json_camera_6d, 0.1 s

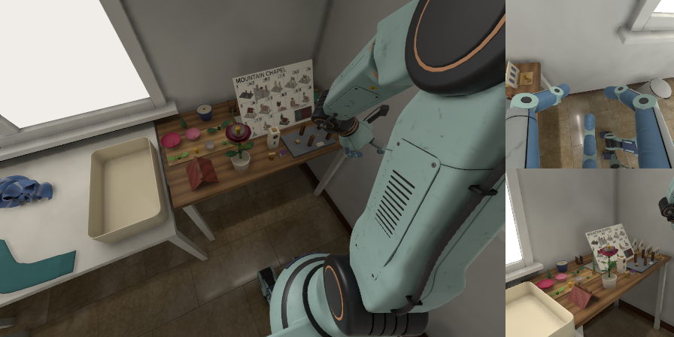R 379 -69 619, 75 30 59, -16 94 -29, 56, tips 0 -42 147, 29 17 147, -29 17 147. Base. Camera 763, 0 -54 -84
{"arm": {"position": [0.379, -0.069, 0.619], "rotation": [0.647, -0.125, -0.752, -0.156, 0.944, -0.290], "gripper": 0.056, "thumb": [0.000, -0.042, 0.147], "index": [0.029, 0.017, 0.147], "middle": [-0.029, 0.017, 0.147]}, "base": [0.000, 0.000, 0.000]}

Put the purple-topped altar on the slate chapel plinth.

{"arm": {"position": [0.335, -0.075, 0.664], "rotation": [0.686, 0.063, -0.725, -0.290, 0.937, -0.194], "gripper": 0.045, "thumb": [0.000, -0.030, 0.147], "index": [0.026, 0.014, 0.147], "middle": [-0.026, 0.015, 0.147]}, "base": [0.000, 0.000, 0.000]}
